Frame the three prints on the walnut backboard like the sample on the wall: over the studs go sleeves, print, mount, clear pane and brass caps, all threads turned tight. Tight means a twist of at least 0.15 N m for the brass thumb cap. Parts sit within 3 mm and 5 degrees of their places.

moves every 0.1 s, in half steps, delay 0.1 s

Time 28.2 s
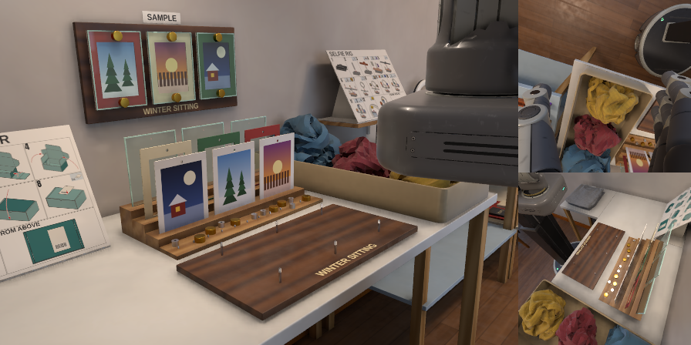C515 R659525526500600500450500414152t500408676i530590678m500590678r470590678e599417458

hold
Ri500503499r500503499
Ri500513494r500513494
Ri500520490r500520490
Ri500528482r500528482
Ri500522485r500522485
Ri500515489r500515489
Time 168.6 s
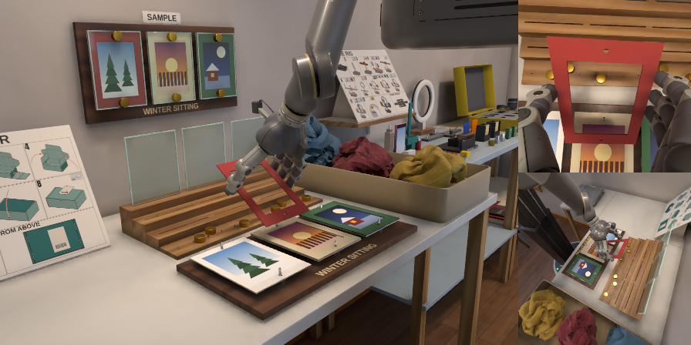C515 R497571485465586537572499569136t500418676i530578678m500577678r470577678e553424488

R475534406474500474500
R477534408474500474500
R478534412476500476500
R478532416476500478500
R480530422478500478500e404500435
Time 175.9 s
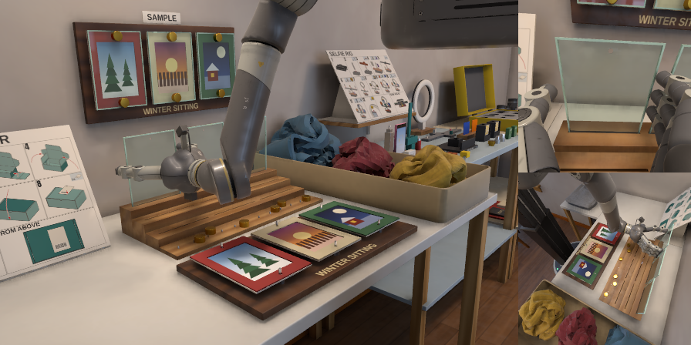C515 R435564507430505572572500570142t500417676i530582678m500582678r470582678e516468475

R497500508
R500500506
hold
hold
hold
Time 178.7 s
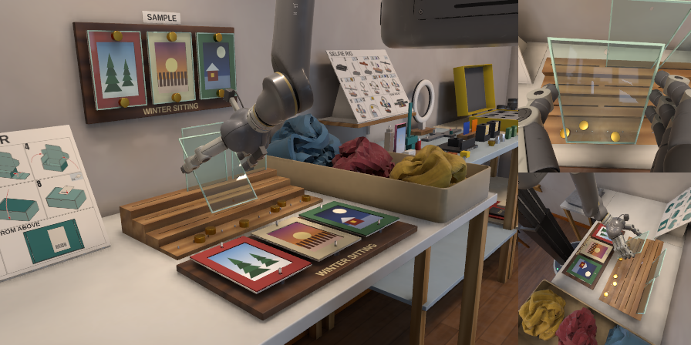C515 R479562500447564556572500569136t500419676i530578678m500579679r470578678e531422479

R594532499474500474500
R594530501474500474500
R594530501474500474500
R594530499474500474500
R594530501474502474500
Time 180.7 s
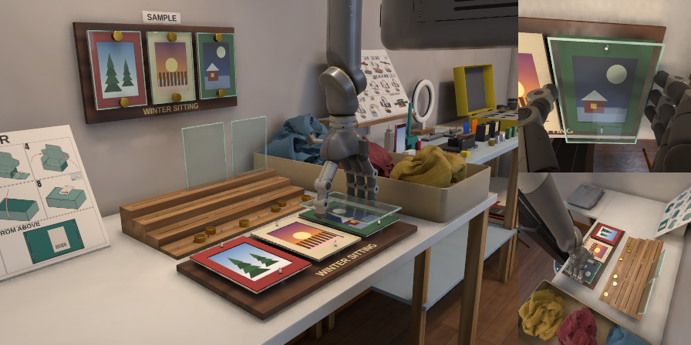C515 R547587499502600501572498569136t500419676i530578678m500579679r470578678e548420485

R498512502
R500514502498500502500
R498514502
R498512500
R500510498
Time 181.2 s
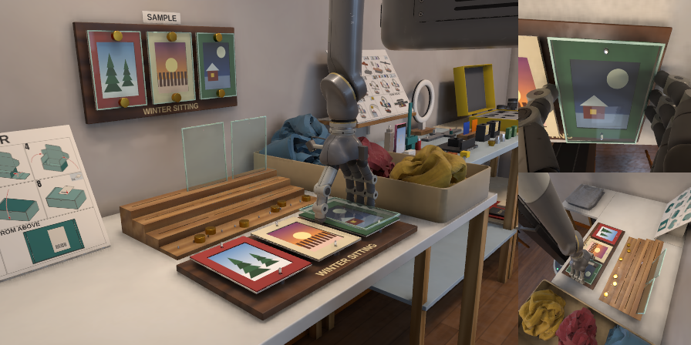C515 R547591499500600499572500569136t500419676i530578678m500579679r470578678e550424488

R500506500
hold
R500500500
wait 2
Rt500504501i500497501m500498500r500497501
R500498500t500501500i500500501m500500501r500500501
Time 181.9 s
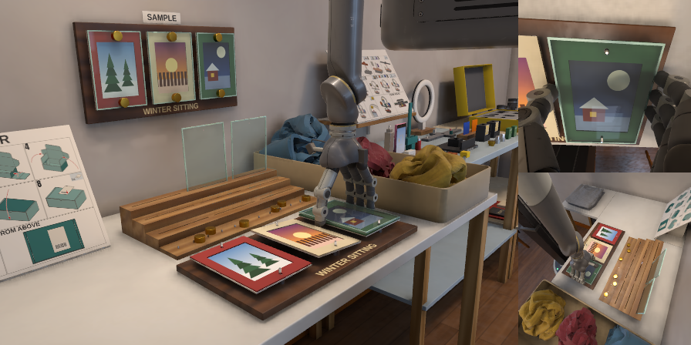C515 R547592499500600499572500569136t500419676i530579678m500579679r470578678e550424488

Rt500498500i500502500m500502500r500502500
R500498500t500497500i500503500m500503500r500503500
R500496500t500496500i500504500m500504500r500504500
R500492500t500495500i500505500m500504500r500506500
R500480500r500504500
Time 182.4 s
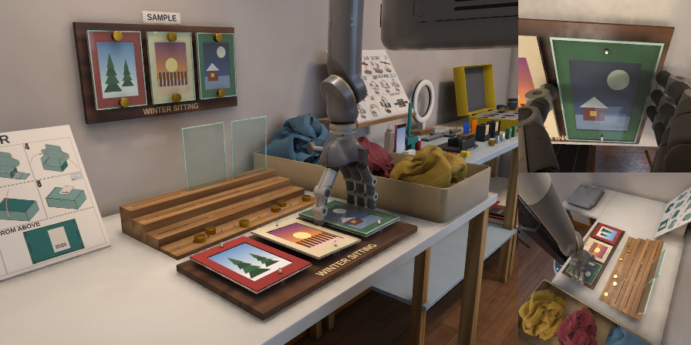C515 R547591499500600499572500569146t500415676i530584678m500584679r470584678e550423488

R500470500m500501500
R500466498m500501499
R500466500
R500480500
R500494500
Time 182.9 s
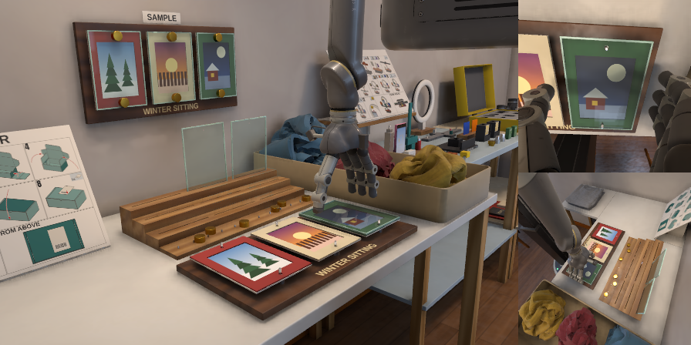C515 R547583499500600499572500569150t500412676i530585678m500585678r470586678e552416485

hold
hold
R488492505504500504500t500501500m500499500
R473484510511500511500t500504501i500498501m500497501r500498501
R453472515519500519500t500503500i500497500m500496500r500497500
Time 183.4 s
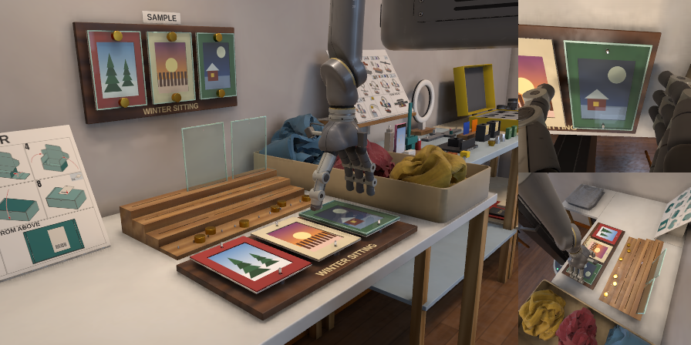C515 R544581500496600503572500569148t500413676i530585678m500584678r470586678e553414484

R434462521526500526500t500501500i500499500m500499500r500499500
R424456527532500530500t500504501i500498500m500498500r500498500e519476491
R416454526534500533500t500499500i500501500r500501500e514486495
R412456526534500535500t500502500i500499500m500498500r500499500e522498504
R416458530536500535500t500500499i500499500m500500499r500498500e521514512
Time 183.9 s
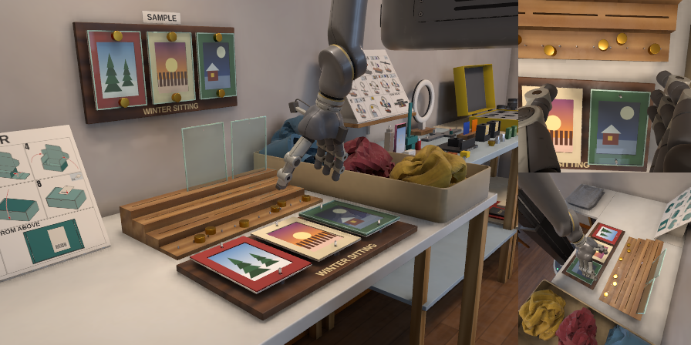C515 R521569508469590531572501569142t500416677i530583678m500581678r470584678e558409483

R416460530536500535500t500501500i500499500m500499500r500499500e515528517
R414464530536500535500t500500499i500499500m500501500r500499500e514544525
R412468530538500535500
R411472532538500535500
R411480532538500535500
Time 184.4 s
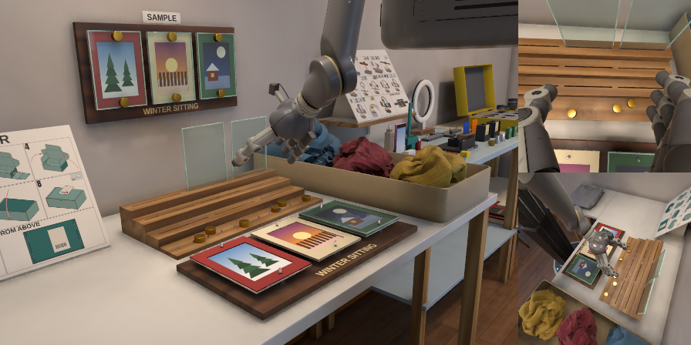C515 R497558517445561557572500570142t500417676i530581679m500582678r470582679e560421489

R411488532538500535500
R413504532535498537500
R417518532536498535500
R432528531534500533500
R446532528528500528500e484634497
